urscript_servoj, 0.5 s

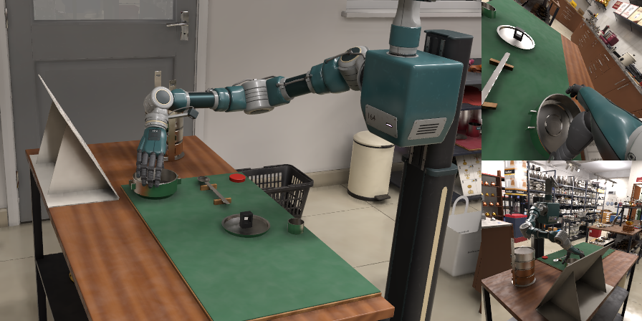R joints 50 50 -42 66 96 -74 -64, 604 -301 56, 2 4 -100, 43 90 4, 96, tips 15 -29 113, 22 122 113, 4 123 115, -13 123 111, -29 118 92. Torso joints 656. Base. Camera 1129 1317 737, -41 -85 -34, -91 41 5
servoj([0.8795, 0.8640, -0.7300, 1.1481, 1.6744, -1.2962, -1.1162])
rq_move(0)
set_thumb([0.015, -0.029, 0.113])
set_index([0.022, 0.122, 0.113])
set_middle([0.004, 0.123, 0.115])
set_ring([-0.013, 0.123, 0.111])
set_little([-0.029, 0.118, 0.092])
set_torso([0.656])
set_base([0.000, 0.000, 0.0000])

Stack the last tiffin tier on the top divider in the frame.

servoj([0.8769, 0.8614, -0.7296, 1.1420, 1.6733, -1.2933, -1.1218])
set_thumb([0.015, -0.016, 0.121])
set_index([0.022, 0.112, 0.120])
set_middle([0.004, 0.110, 0.123])
set_ring([-0.013, 0.111, 0.119])
set_little([-0.028, 0.106, 0.101])
